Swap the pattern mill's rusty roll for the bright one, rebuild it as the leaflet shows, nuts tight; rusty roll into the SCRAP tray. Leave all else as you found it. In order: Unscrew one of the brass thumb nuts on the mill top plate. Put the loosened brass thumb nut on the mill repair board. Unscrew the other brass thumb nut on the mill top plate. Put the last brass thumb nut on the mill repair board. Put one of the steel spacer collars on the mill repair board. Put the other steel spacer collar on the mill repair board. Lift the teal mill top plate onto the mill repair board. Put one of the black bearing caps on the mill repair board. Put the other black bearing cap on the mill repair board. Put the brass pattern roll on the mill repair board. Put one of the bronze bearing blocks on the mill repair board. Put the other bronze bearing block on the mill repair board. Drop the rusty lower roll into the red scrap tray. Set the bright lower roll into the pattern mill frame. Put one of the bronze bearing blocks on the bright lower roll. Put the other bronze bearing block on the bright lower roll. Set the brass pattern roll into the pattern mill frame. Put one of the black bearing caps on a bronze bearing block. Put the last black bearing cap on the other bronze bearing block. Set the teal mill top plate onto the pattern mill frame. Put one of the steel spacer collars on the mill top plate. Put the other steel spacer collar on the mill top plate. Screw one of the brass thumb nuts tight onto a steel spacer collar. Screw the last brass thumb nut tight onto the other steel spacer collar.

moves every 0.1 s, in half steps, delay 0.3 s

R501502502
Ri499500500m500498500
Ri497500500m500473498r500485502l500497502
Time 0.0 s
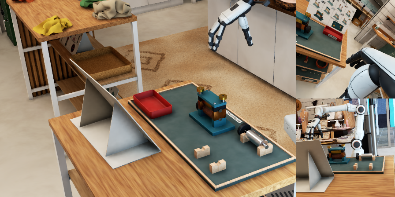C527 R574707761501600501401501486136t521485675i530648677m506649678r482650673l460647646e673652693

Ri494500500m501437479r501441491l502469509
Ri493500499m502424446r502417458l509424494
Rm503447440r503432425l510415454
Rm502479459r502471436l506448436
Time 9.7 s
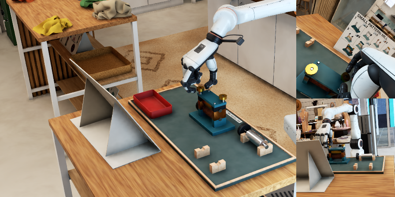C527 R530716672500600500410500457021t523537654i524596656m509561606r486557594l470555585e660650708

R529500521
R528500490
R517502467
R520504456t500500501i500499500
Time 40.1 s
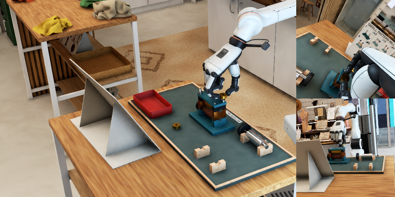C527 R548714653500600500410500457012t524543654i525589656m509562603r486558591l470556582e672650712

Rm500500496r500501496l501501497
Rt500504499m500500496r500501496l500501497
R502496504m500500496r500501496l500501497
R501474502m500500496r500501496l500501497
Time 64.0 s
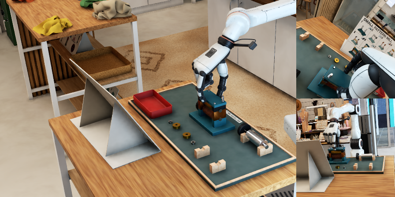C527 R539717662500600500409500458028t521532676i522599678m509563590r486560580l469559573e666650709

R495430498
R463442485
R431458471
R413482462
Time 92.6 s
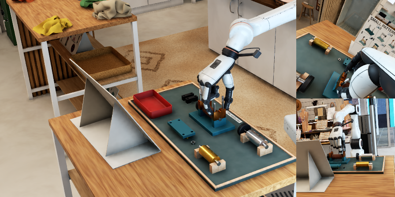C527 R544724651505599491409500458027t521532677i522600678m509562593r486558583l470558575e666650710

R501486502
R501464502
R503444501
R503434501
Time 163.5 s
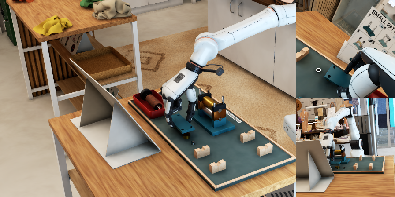C527 R508731648500600500410500457027t522533677i521600678m509562593r486558584l470558575e634654699

R546414523
R568444532
R586476539
R593496544
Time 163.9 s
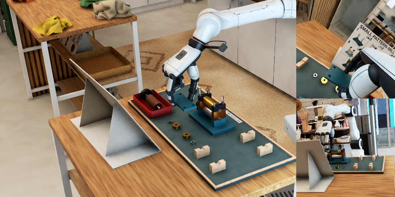C527 R512709650500600500410500457027t521533677i521600678m509563590r486559580l469559573e639653701

R588506540
R566522531
R540534520
R516526510
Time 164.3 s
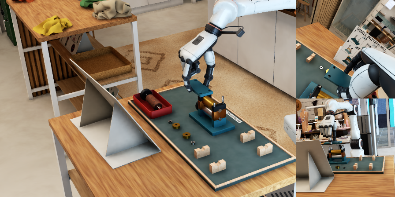C527 R529702658499600500410499457028t521533677i521600678m509564589r486560580l469559572e656650706

R506508503
hold
hold
hold
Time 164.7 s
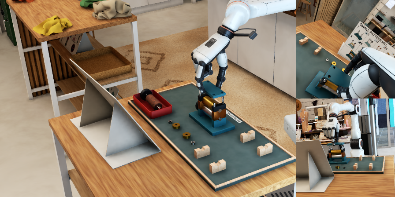C527 R538707662500600500410500457028t521533677i521600678m509564589r486560580l469559572e666650709

R504502503498498501500
R505506504496498502500
R505506504
R504506503
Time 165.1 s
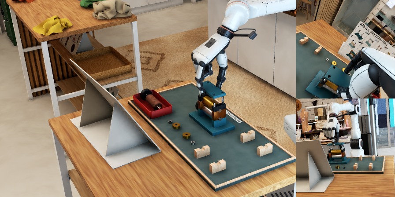C527 R538707662500600500410500457028t521533677i521600678m509564589r486560580l469559572e666650709

R504504503
R504502503
hold
R501500502
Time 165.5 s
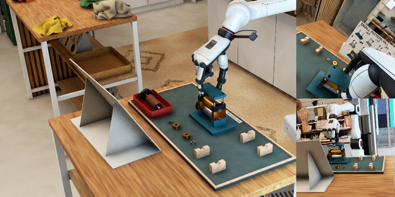C527 R539709662500600499410499456028t521533677i521600678m509564589r486560580l469559572e667650709

hold
R499500503
R501500502
hold
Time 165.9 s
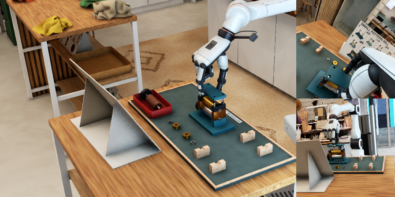C527 R539709662499600499410499456028t521533677i521600678m509564589r486560580l469559572e667650709

hold
hold
R502514504498500501500
R502530504496498500500
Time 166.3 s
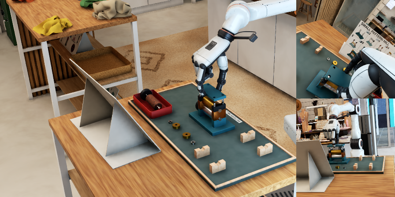C527 R539710662499600499410499456028t521533677i521600678m509564589r486560580l469559572e667650709

R503534505496498497500
R503526505
R502514504497500499500
R502502504498500501500
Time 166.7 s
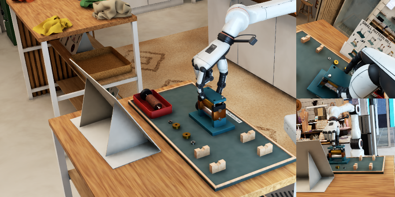C527 R539714662500600497411499455028t521533677i521600678m509564589r486560580l469559572e667650709

R502500504
Rt500522495i504477494r499501499
R502502504t500517496i503483496
Rt500506499i501494499r500500499
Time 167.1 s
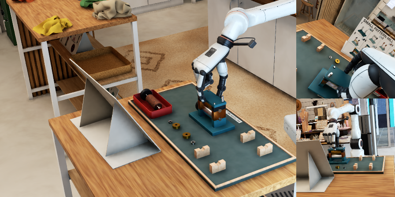C527 R539717662500600496411499455028t521533676i521600678m509564589r486560580l469559572e667650709

R501500502t500499500i499500500r501500500
Rt500499500i499501500
R501496502t500499500i500502500
R502474504t500498500i500502500
R504452503t500495500i500504500m500499502r499499502l500499502
R504442503t500496500i500503500m500499508
R501450502m500497510r500498508l501497507
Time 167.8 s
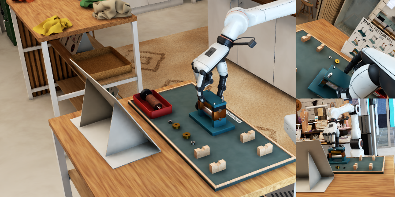C527 R539716662501600496411499455032t522530677i521603678m509564589r487561580l469559572e666650709

R501470502m500499510r500498506l501498505
Rm500500508r500499504
Rr500500503l500500502
Rr500500503l500500502
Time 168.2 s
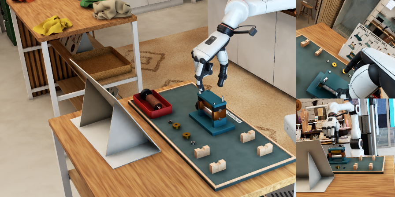C527 R539704662500600496411498455036t522527677i521606678m509561598r486558585l469556577e667650709

Rr500500503l501500502
Rt500496501i500506501m500500501r500500503l501500502
Rt499483502i499520502r500500503l501500502
Rt500470501i500531500l500500503
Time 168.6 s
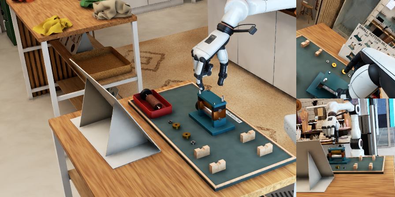C527 R539704662500600496411499455036t522526677i521606678m509562604r486558590l469556581e666650709

Rt500467498i501529498r500499502
Rt500475496i501521496
hold
Rt500495499
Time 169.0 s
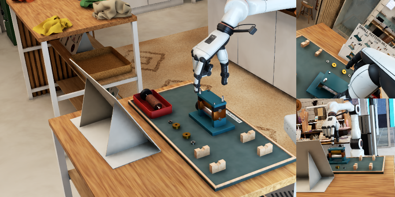C527 R539704662500600496411499455074t521502679i521633680m509562605r486558593l470556584e666650709

hold
hold
R477500507t500511502i500495501
R449498511t500514502i500490501
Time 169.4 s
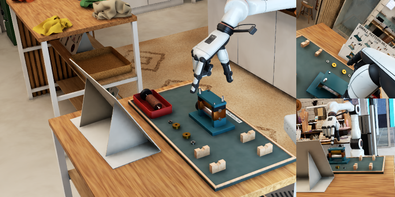C527 R539704662500600496411499455098t521484675i521644678m509562605r486557594l469556584e666650709

R426500514t500514501i500491500
R413500516503500501500i500494498
R408502518i500493499
R409506516501502502500t500503498i500490499
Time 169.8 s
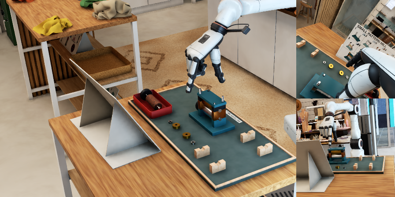C527 R531704663501600497411499455082t521495677i522635680m509562605r486557594l469556584e661650708

R416524516t500509500i500488500
R426548514t500512500i500488500
R445572511502502504500t500512500i500487492
R466586509t500510500i500488486
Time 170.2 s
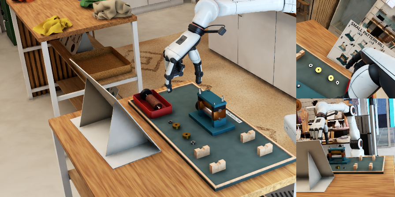C527 R511705666501600498410501456069t521503677i522624678m509562605r486557594l469556584e641652705

R482592505t500509497i502489480
R491592505500502504500t500509491i502490487
R497578504t501511483i502489494
R501558502t500507485i501490499
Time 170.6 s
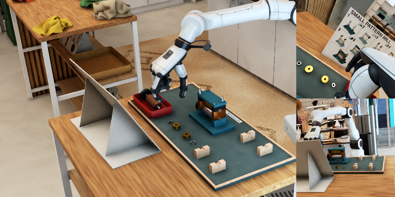C527 R500721668502600499410501456045t521517677i522606666m509562605r486557594l469556584e630655703

R501532502t501507488i500495500
Rt502510494i501495500
R504500503t502510497
R504500503t501508499i500497500
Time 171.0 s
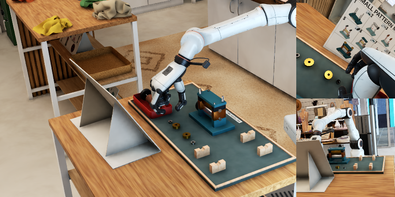C527 R499736668500600500410500457026t522530659i524592657m509562605r486557594l469556584e628656703

hold
hold
Rt500502500
hold
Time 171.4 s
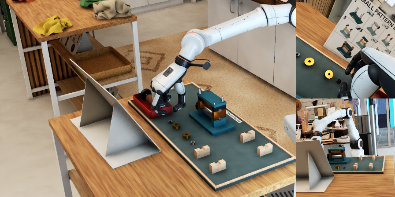C527 R499736668500600500410500457013t524541655i525589657m509562605r486557594l469556584e628656703

Rt500502500
Rt500500499i500498499r500500499
Rt500501500i500500499r499500500
Rt500501500
Ri500501500
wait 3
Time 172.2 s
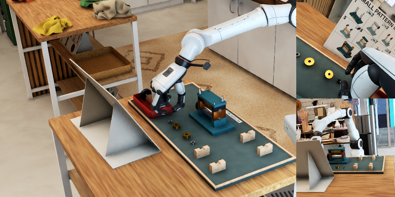C527 R499736668500600500410500457009t524545655i525589656m509562605r485557594l469556584e628656703

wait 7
R501528502
R501552502502500499500
R504552503
R504532503
R502514504
hold
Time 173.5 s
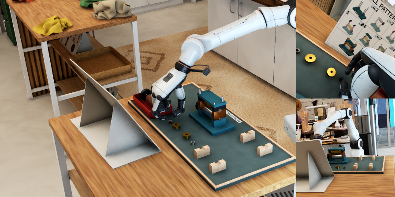C527 R499743668501600500410501457009t524545655i525589656m509562605r485557594l469556584e626657703

hold
Rt500503500i500498501
Rt500505500i500496501
Ri500495500
Rt500503500i501494500
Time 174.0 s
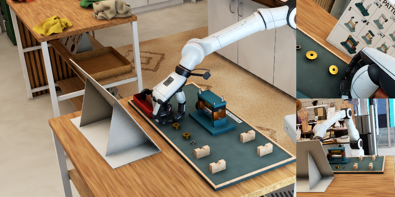C527 R499746669500600500410500457009t524545655i525589656m509562605r485557594l469556584e626657703

Rt500503500i501494500
Ri501495500
Rt500503500i500494500
Rt500500499i500498499
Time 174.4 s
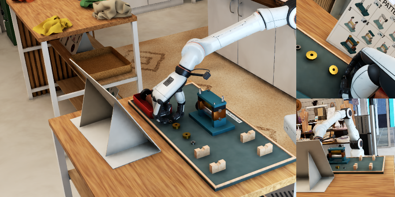C527 R499746668500600500410500457001t524550655i526583657m509562605r485557594l469556584e626657703

Rt501503497i501496497m500500496r500501496l501500497
Rm500499495r501500496l501501496
Rt501505498i501496498r500500496
Rm500500495r500500496l501501497
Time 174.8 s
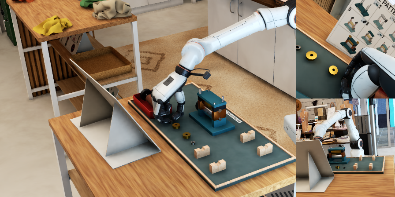C527 R499746668500600500410500457000t524550655i526580657m509562605r485557594l469556584e626657703

Rt500505498m500500495r500500496l500501497
Rm500500496r500501496l500501497
Rm500500496r500501496l500501497
R501498502
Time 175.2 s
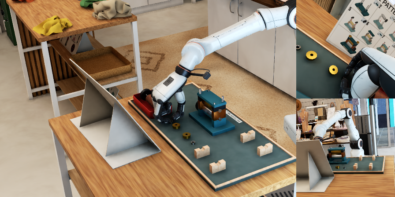C527 R499746669500600500410500457000t525550655i526580657m509561598r486557588l470557579e626657703

R501482502m500501497r500501497l500500497
R503462501
R504436503m500502498r499502498
R505416502
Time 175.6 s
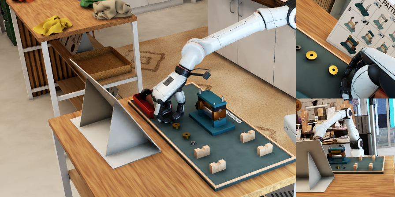C527 R499745668500600500410501457000t524550655i526580657m509561593r486558584l469559576e626657703

R509406504
R515406503
R525406505
R537412506
